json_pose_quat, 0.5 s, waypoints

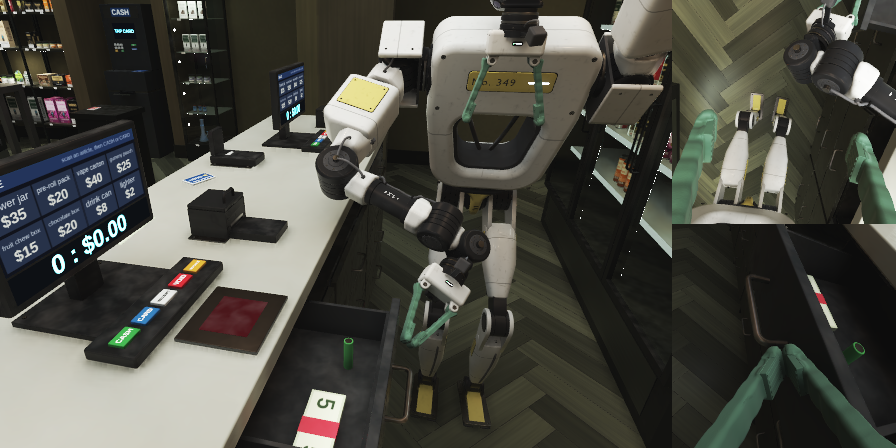R 673 -201 881, 78 -44 -46, -15 -83 54, 0. L 430 -56 1271, 0 0 -100, 0 -100 0, 124. Camera 1344 -220 1459, -88 -17 -44, -19 98 0
{"right": {"position": [0.673, -0.201, 0.881], "rotation": [0.287, 0.851, 0.059, 0.436], "gripper": 0.000}, "left": {"position": [0.430, -0.056, 1.271], "rotation": [0.000, 1.000, 0.000, 0.000], "gripper": 0.124}}

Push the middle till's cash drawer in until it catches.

{"right": {"position": [0.672, -0.262, 0.880], "rotation": [0.315, 0.848, 0.052, 0.423]}, "left": {"position": [0.430, -0.057, 1.271]}}
